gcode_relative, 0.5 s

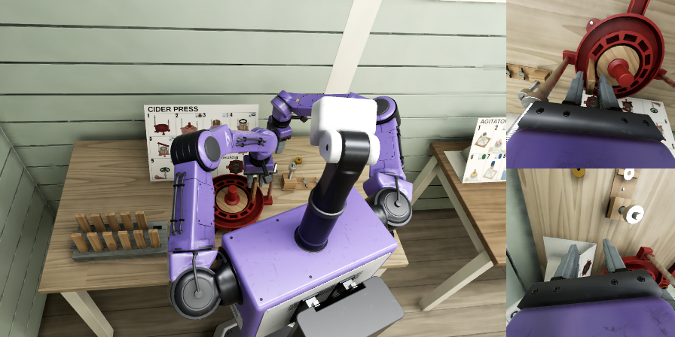R 581 -259 163, 0 0 -100, -100 0 0, 45. L 444 -103 174, 0 0 -100, 33 95 0, 28. Base. Camera -198 320 1198, 53 -34 -78, -43 -90 9

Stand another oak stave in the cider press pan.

T2 G91 G1 X-0.6 Y16.0 Z43.3 A0.0 B0.0 C-5.0 S33.8
